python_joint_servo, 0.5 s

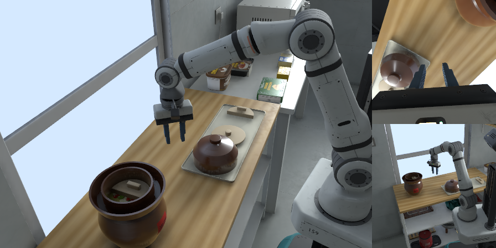R joints 68 20 95 0 65 62, 256 -485 191, 0 0 -100, 76 -65 0, 36. Torso joints 388. Base. Camera 897 75 819, -65 -52 -56, -60 80 -5
arm.servo_j([1.189, 0.354, 1.665, 0.004, 1.126, 1.083])
arm.gripper.move(0.036)
torso.move(0.388)
base.move(0.000, 0.000, 0.000)

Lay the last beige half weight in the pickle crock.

arm.servo_j([1.347, 0.322, 1.759, 0.001, 1.061, 1.294])
